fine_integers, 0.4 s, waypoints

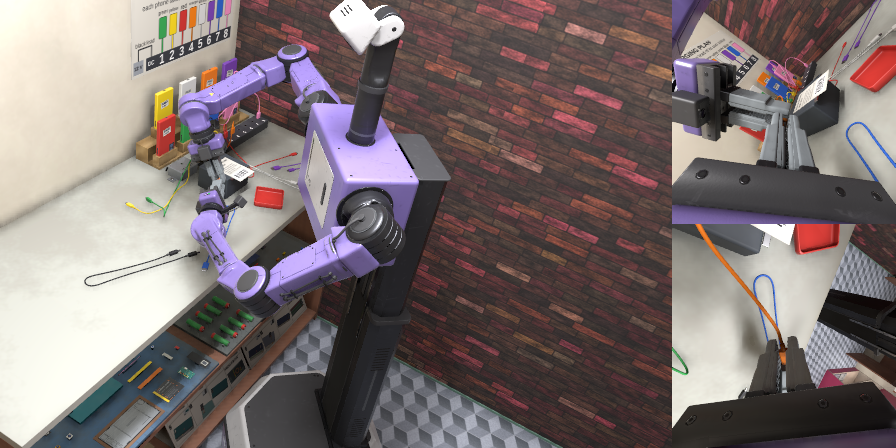R 304 -351 141, -37 25 -90, -89 20 42, 12. L 308 -321 135, -22 -98 0, -42 10 -90, 7. Base. Camera 549 1213 1215, -30 -75 -59, -95 24 18
30360,-35118,14060,17918,-23134,-6480,1157,30767,-32103,13535,2112,-19340,18379,667,0,0,0

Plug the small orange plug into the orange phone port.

30355,-35088,14055,17903,-23150,-6477,0,31071,-30772,13503,2113,-19342,18377,2396,3,-2,4
